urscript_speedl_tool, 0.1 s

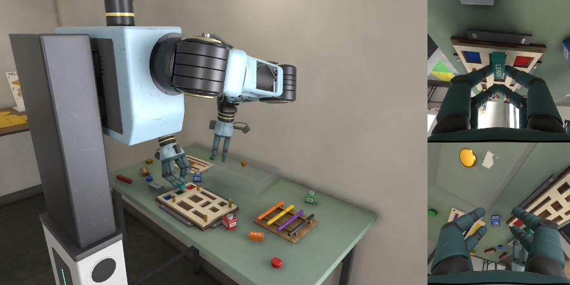R 21 435 1045, -15 99 2, -12 0 -99, 43, tips 19 -30 131, 19 30 131, -19 30 131, -19 -29 131. L -117 497 952, 33 87 -38, 67 6 74, 11, tips 19 14 130, 19 -14 131, -19 -5 128, -19 5 128. Base. Camera 557, 0 35 94, 100 0 0

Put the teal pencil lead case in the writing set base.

speedl(in_tool([0.000, 0.000, 0.000, 0.00, 0.00, 0.00]), a=5) # right
rq_move(156) # right
set_thumb([0.000, 0.000, 0.000]) # right
set_index([0.000, 0.000, 0.000]) # right
set_middle([0.000, 0.000, 0.000]) # right
set_ring([0.000, 0.000, 0.000]) # right
speedl(in_tool([-0.193, -0.071, 0.116, 0.13, 0.04, 0.00]), a=5) # left
rq_move(255) # left
set_thumb([0.000, 0.000, 0.000]) # left
set_index([0.000, 0.000, 0.000]) # left
set_middle([0.000, 0.000, 0.000]) # left
set_ring([0.000, 0.000, 0.000]) # left
set_base([0.000, 0.000, 0.00])
